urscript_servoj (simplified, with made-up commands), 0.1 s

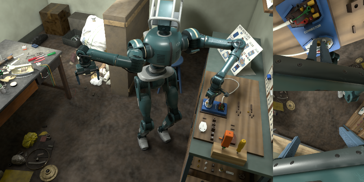R joints 113 13 70 107 64 97 55, 164 -571 346, 0 0 -100, 0 100 0, 110. L joints 98 52 -119 114 -96 67 75, 403 229 78, 1 0 -100, 22 -97 0, 11. Torso joints 433. Base. Camera 1252 -659 1253, -68 25 -69, 35 94 0
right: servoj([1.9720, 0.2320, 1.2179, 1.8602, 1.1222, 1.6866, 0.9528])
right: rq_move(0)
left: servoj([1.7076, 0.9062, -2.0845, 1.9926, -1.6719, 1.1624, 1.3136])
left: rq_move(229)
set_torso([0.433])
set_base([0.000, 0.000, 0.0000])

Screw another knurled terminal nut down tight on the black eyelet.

left: servoj([1.7153, 0.9053, -2.0936, 1.9967, -1.6753, 1.1574, 0.7880])
left: rq_move(237)
set_base([0.000, 0.000, 0.0001])
